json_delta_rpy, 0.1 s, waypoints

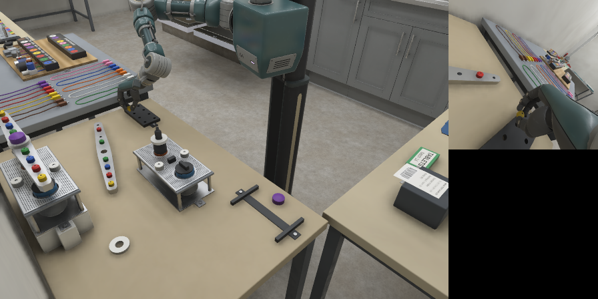R 487 -178 847, 9 -14 -99, 67 -72 17, 9, tips 15 38 123, 24 62 125, 6 61 125, -10 43 56, -22 42 51. Base. Camera 666 937 1458, -36 -71 -60, -89 46 -1

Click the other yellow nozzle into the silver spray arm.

{"arm": {"position": {"x": -11.5, "y": -1.3, "z": -6.6}, "rotation": {"roll": -1.2, "pitch": 0.0, "yaw": 0.0}, "grip": 0.00, "thumb": {"thumb_x": -0.1, "thumb_y": 7.0, "thumb_z": -2.4}, "index": {"index_x": -0.9, "index_y": -2.5, "index_z": -0.7}, "middle": {"middle_x": -0.2, "middle_y": -4.3, "middle_z": -1.6}, "ring": {"ring_x": 0.0, "ring_y": -0.5, "ring_z": -0.2}, "little": {"little_x": 1.0, "little_y": -0.8, "little_z": -0.3}}, "base": {"forward": -0.1, "left": -0.2, "turn_left": 0.0}}
